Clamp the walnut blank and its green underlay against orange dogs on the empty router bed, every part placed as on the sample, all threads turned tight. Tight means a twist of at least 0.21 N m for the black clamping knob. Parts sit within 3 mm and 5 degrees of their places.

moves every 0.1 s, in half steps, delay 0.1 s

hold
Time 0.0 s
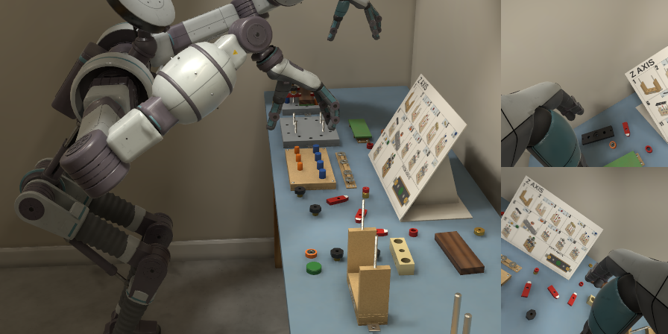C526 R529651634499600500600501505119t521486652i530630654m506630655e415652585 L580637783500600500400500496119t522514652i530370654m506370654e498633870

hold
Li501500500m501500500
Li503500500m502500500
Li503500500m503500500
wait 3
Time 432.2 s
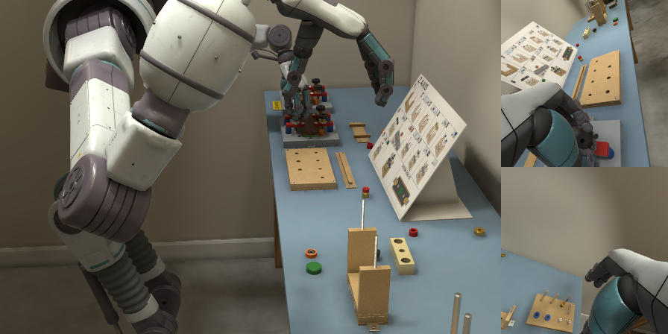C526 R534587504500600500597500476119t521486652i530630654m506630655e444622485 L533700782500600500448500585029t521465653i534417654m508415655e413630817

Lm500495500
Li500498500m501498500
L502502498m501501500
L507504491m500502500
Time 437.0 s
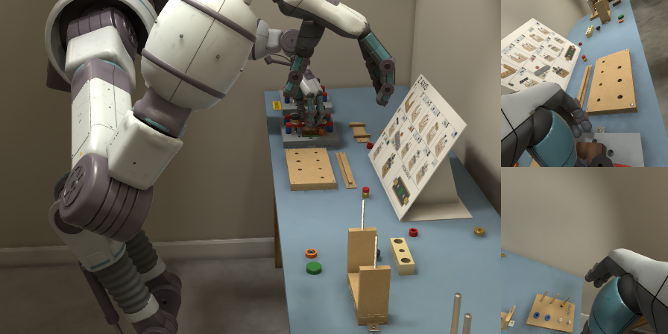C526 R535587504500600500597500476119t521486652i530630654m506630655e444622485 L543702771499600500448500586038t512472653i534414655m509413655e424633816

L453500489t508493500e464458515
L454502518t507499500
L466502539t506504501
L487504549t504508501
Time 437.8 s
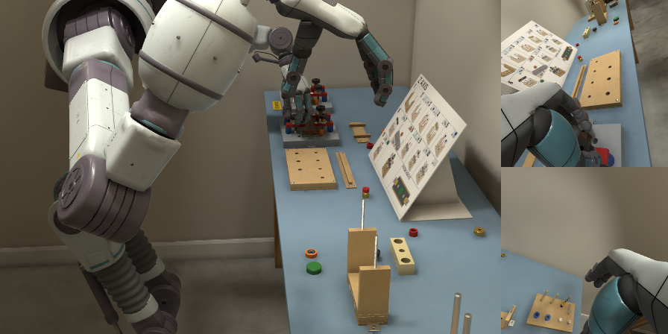C526 R534587504500600500597500476119t521486652i530630654m506630655e444622485 L534701780500600500448500585039t524473653i534414655m509413655e415624819

L497498506t496500500
Lt499497499
L500498500
Lt501498500
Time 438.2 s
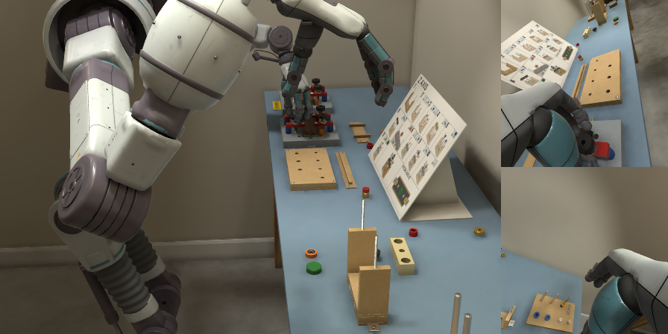C526 R534587504500600500597500476119t521486652i530630654m506630655e444622485 L534701781500600500448500585038t521472653i534414655m509413655e415624819

hold
hold
L500500502
L500500502
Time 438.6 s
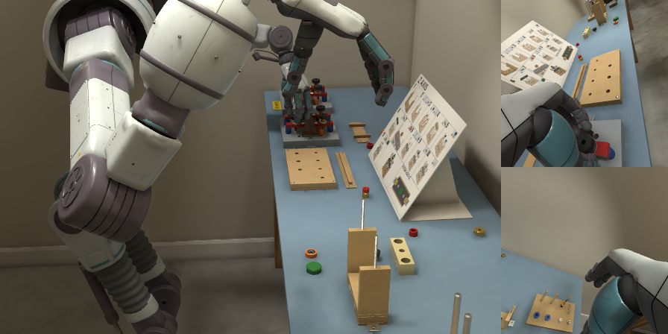C526 R534587504500600500597500476119t521486652i530630654m506630655e444622485 L534701781500600500448500585037t521471653i534414655m509413655e415624819

hold
hold
L500500500500478500500
L500500500500454500500
L500500498502434500500e441524488
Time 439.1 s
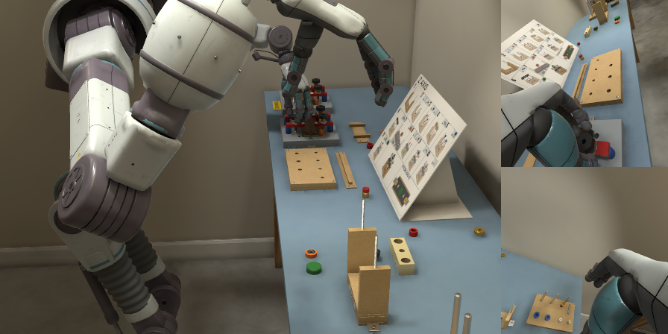C526 R535587504500600500597500476119t521486652i530630654m506630655e444622485 L534701781499600500440500580037t521471653i534414655m509413655e412623819

L500500498502424498500e429574467
L500500500502420498500e430592457
L502498500502420498500
L502500500502432498500
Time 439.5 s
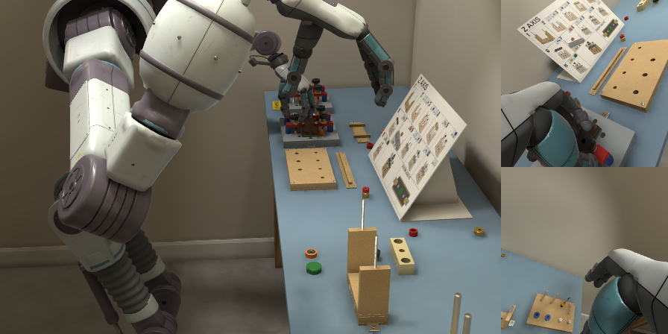C526 R534587504500600500597500476119t521486652i530630654m506630655e444622485 L534701781499600500408499539037t521471653i534414655m509413655e400637812

L502500500500460498500
L500500500500486498500
L500500500
hold
